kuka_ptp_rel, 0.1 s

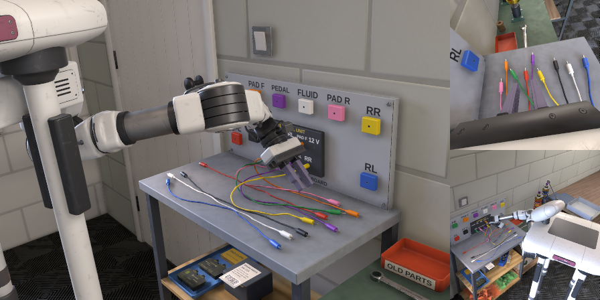R joints 74 102 -108 101 -114 101 132, 653 -377 78, -21 -67 -71, -96 29 1, 24. Torso joints 594. Camera -344 -784 572, 79 51 -34, 52 -85 -7

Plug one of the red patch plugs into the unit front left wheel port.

PTP_REL {A1 -0.37, A2 -0.61, A3 -0.59, A4 -0.77, A5 -0.07, A6 0.03, A7 0.70}
